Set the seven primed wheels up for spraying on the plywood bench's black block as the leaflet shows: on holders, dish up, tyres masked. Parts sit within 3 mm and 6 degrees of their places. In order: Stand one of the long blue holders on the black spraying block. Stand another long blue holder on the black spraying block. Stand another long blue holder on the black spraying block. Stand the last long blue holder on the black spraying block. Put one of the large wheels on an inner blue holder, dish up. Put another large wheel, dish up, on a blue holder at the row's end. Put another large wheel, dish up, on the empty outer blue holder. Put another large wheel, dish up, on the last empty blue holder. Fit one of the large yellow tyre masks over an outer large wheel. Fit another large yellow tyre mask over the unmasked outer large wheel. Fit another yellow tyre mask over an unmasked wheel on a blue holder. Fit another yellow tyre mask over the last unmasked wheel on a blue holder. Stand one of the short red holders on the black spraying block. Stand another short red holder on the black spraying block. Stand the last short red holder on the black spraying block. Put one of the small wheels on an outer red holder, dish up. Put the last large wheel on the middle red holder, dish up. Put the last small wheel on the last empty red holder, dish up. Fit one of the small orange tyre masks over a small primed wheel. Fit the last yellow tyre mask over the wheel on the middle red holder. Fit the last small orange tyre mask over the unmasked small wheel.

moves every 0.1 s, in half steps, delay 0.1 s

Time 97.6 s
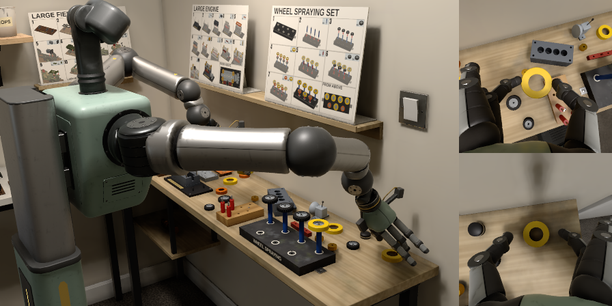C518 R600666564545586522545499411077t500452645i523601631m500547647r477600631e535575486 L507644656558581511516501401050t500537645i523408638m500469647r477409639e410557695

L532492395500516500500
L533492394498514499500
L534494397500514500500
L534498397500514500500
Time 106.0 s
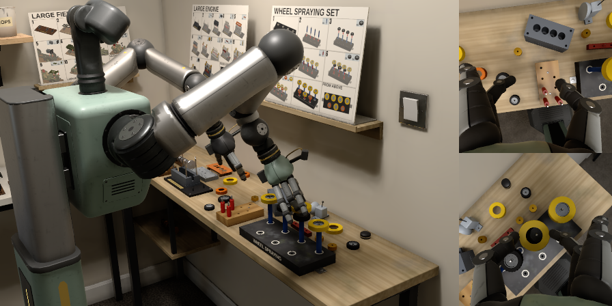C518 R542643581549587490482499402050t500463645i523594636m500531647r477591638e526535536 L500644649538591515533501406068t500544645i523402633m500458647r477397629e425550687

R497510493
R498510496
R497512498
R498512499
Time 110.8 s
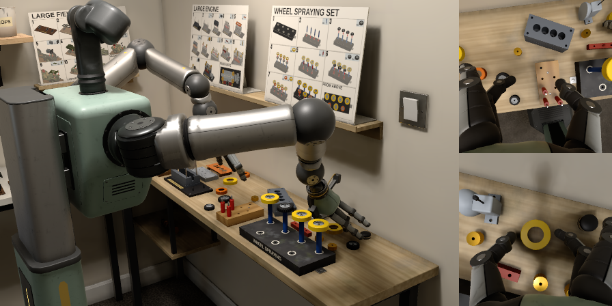C518 R570671607533586538576499435065t500457645i523602629m500540647r477602629e540569516 L500644649538591515533501406068t500544645i523402633m500458647r477397629e425550687

Rt500504500m500495500
R500504497t500505500m500496500
Rt500502500m500496499
Rt500503499i500497503m500494498r500496503
Ri500496504r500495505
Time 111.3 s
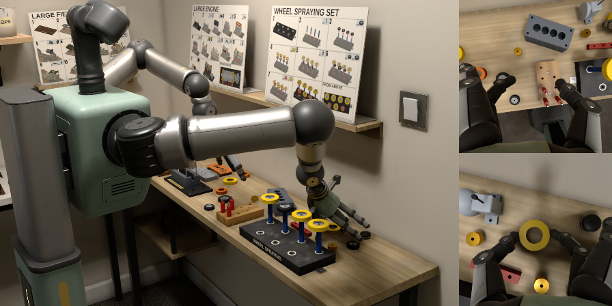C518 R569672608533586538576500435051t500463645i523602629m500531647r477602629e540570516 L500644649538591515533501406068t500544645i523402633m500458647r477397629e425550687

R500496497t500504499i500495505m500495499r500494505
R498484496i500494505r500495504
R496458499498504499500t500505500i500496503m500496500r500495504
R491432499498510499500i500498501r500495503
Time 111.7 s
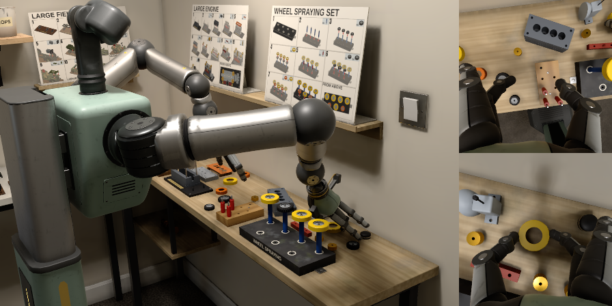C518 R570670607533586538576499435050t500463645i523597634m500531646r477596635e540569516 L501644649538591515533501406068t500544645i523402633m500458647r477397629e425550687

R481410496500520500500i500498501r500496503
R470402494500530500500i500497502
R453408491500540500500i500496503m500494499
R438418488498550499500e484440550
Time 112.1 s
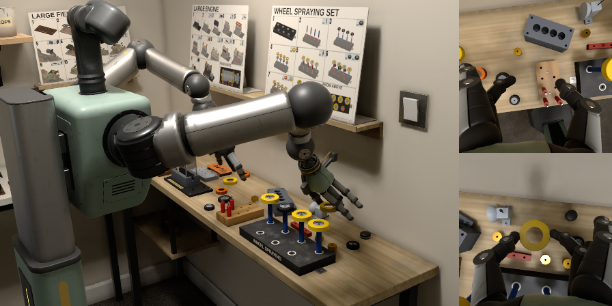C518 R565652606539586532563500422050t500464645i523594636m500532647r477592638e538560515 L500644648538591515533501406068t500544645i523402633m500458647r477397629e425550687

R430436485498554499500e482444568
R426450484498554499500e472440581
R419466482498556499500e456428597
R416474480498562499500e438418608
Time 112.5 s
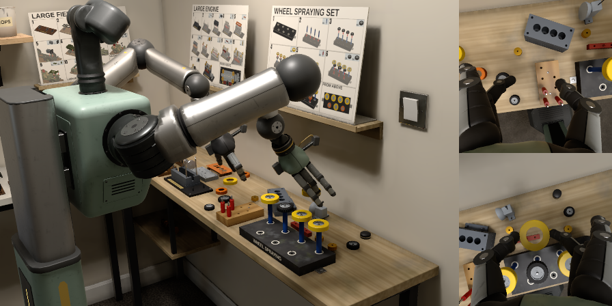C518 R550639602548586514529500404050t500464645i523591638m500531647r477591638e534547526 L500644649538591515533501406068t500544645i523402633m500458647r477397629e425550687

R419488480498560499500e433430605
R428502481500552500500e438452591
R452514485499536502500e458478566
R474522492499520502500e476496544
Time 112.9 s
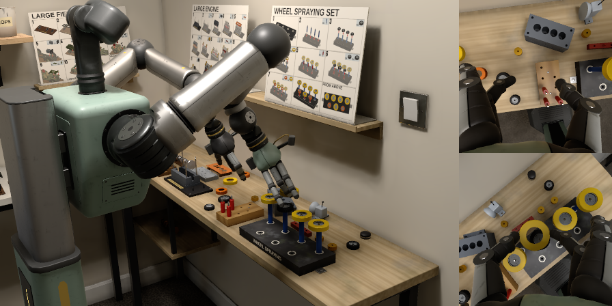C518 R534638598550586494489500401050t500464645i523591638m500531647r477591638e521532547 L500644649538591514533501406068t500544645i523402633m500458647r477397629e425550687

R487524494499510502500e486504530
R493518495500506500500e491504520
R497510498e495502511
hold
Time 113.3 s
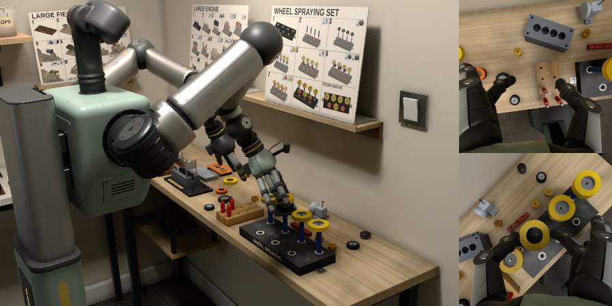C518 R532643597549586490482499402050t500464645i523591638m500531647r477591638e517532554 L500644649538591515533501406068t500544645i523402633m500458647r477397629e425550687

hold
hold
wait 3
R499502494
R499508492
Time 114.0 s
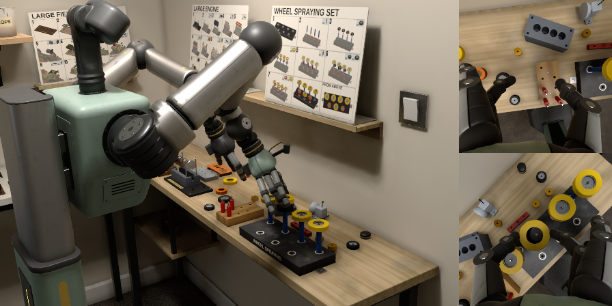C518 R532643597549586490482499402050t500464645i523591638m500531647r477591638e517532554 L500644649538591515533501406068t500544645i523402633m500458647r477397629e425550687

R497510493
R498510496
R498510499
R498512499
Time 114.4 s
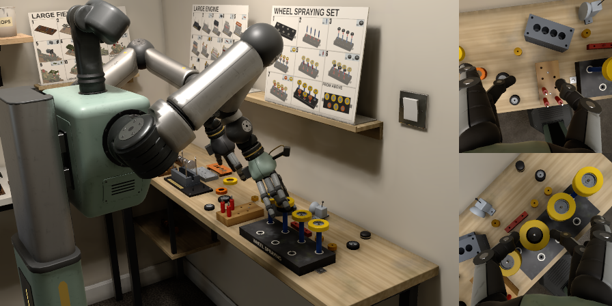C518 R532645596549586490482499402050t500464645i523591638m500531647r477591638e517533554 L500644649538591515533501406068t500544645i523402633m500458647r477397629e425550687

R498514499
R498514499
R498508499
hold
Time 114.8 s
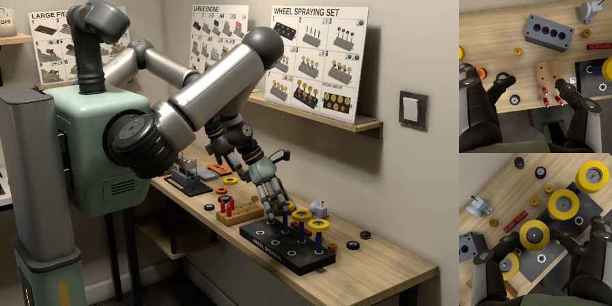C518 R532648596549586490482499402050t500464645i523591638m500531647r477591638e518535556 L500644649538591515533501406068t500544645i523402633m500458647r477397629e425550687

hold
R500498497t500502500m500496499 L496500492499496504500t500498500m500502500
R500496497t500501500m500499500 L492504487496492509500t500495500m500505500
Rt500499500m500501500 L489506480494486513500t500491500m500509500
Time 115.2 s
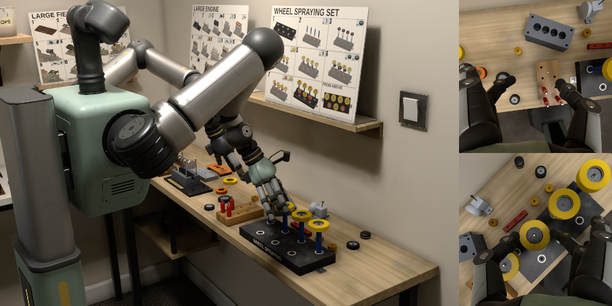C518 R532648596549586490482499402050t500464645i523591638m500531647r477591638e518535556 L500644648537592515534501406067t500544645i523402633m500459647r477397629e426550686

R498496499 L486510475493482517500t500489500m500511500
R498492499t500499500m500501500 L485514470491482520500t500499500m500502500
R500486497t500498500m500501500 L483518468489480522500t500496500i500497498m500506499r500504503
R500478497t500497500m500503500 L484524471491480520500i500495496m500502500r500501500
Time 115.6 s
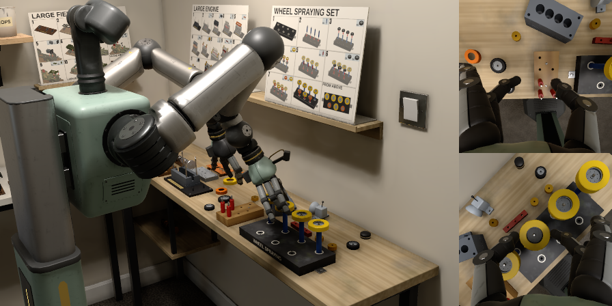C518 R532648596549586490482499402053t500463645i523591638m500533647r477591638e518535556 L497647644524596513545501411050t500535645i523402633m500468647r477397629e432550683

R498470499t500493500i500504497m500508500r500504497 L486530478491484516500t500495500m500505500
R502462494500500503500i500507495m500509500r500507495 L490530486493488510500t500495500r500498498
R506458485501500506500t500496500i500509493r500509493 L495526494495494507500t500498500e513514495
R520454465501502513500i500507494m500503500r500507494 L498514496t500496499i500501501m500506499r500501501
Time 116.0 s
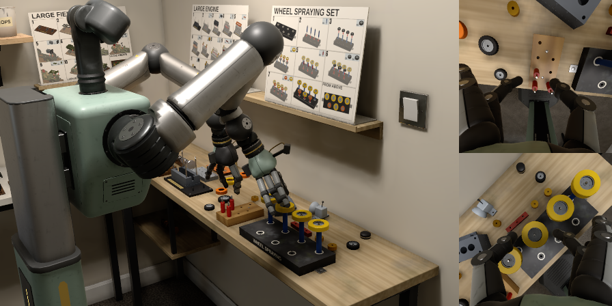C518 R532642596549587490482499402063t500458645i523594636m500539647r477594636e517531552 L494653639511599509555501417044t500533645i523399630m500471647r477399629e438554680

R532456444502502518500i500505496r500505496 L500504497500500500500t500498500i500499499m500501500r500499500
R545466426505500523500i500503497 Lm500499500r500500501
R549478417506500526500e525504364 L500498497r500499500
R548488419504500525500e517512379 Li500498498
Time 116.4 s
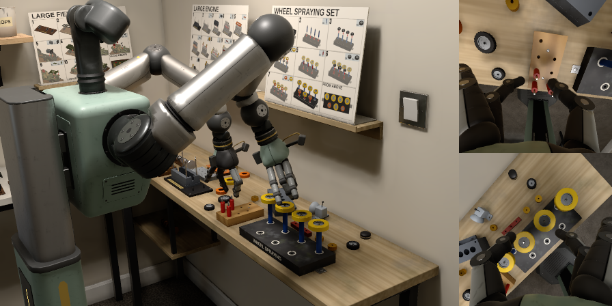C518 R539633585537592492482499402067t500457645i523602629m500542647r477602630e523527530 L494655639510599508556501417039t500530645i523399631m500474646r477397629e439554680

R545494426504500525500i500502498
R545500426503502524500i500502498
R542504430504502522500e516548416
R529506452502500514500e515542444
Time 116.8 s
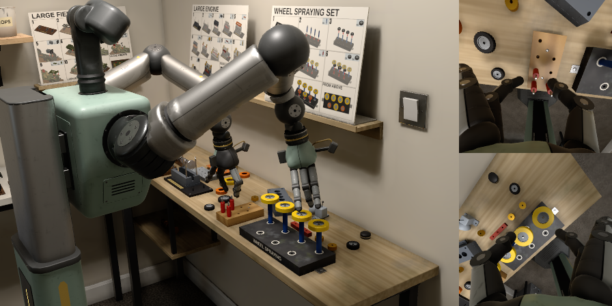C518 R549632568519598495482499402067t500457645i523598633m500542647r477602629e526531505 L494655638510599508556501417040t500530645i523399631m500472646r477398630e438554680

R511508478501500506500i500502498
R500502497
R496500502
Ri500503497
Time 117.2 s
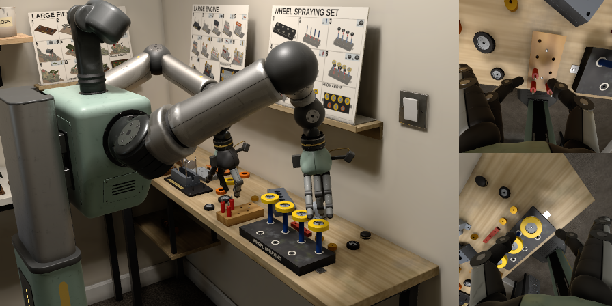C518 R553634562512599497482499402067t500457645i523596635m500542647r477602629e527537497 L494655638509599508556501417040t500530645i523399631m500472646r477398630e439554680

R498498499500500500500
hold
hold
Ri500505496
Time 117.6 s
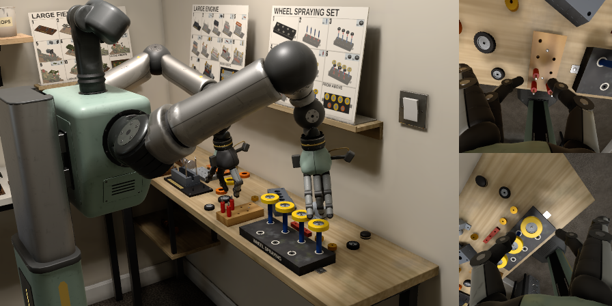C518 R553634562512599497482499402067t500457645i523595636m500542647r477602629e528537497 L494655638509599508556501417040t500530645i523399631m500472646r477398630e439554680

hold
R496498502 L496498502
R496498502i500504496
Ri500504496
